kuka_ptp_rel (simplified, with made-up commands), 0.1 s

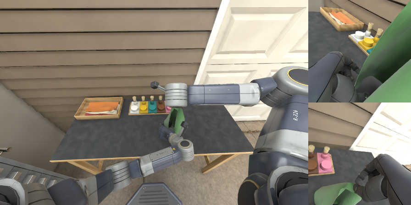R joints 31 103 -90 114 60 -104 120, 473 -142 277, 17 -2 -99, 77 -62 14, 0, tips 15 40 123, 16 56 125, 7 45 63, -10 43 56, -22 42 51. L joints -37 30 -41 70 -41 -99 154, 471 -103 79, 72 -27 -64, -35 -94 0, 28, tips 15 -17 124, 15 -76 125, 6 -43 75, -9 -41 66, -22 -39 60. Torso joints 610. Base. Camera 114 -5 672, 70 -3 -72, -4 -100 0

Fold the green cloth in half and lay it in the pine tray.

R: GRIP(0.2)
L: PTP_REL {A1 -0.01, A2 -0.07, A3 -0.02, A4 0.36, A5 -0.07, A6 -0.26, A7 -0.17}
L: GRIP(21.9)
L: SET_thumb({thumb_x 0.0, thumb_y -4.0, thumb_z 0.0})
L: SET_index({index_x 0.0, index_y 4.0, index_z 0.0})
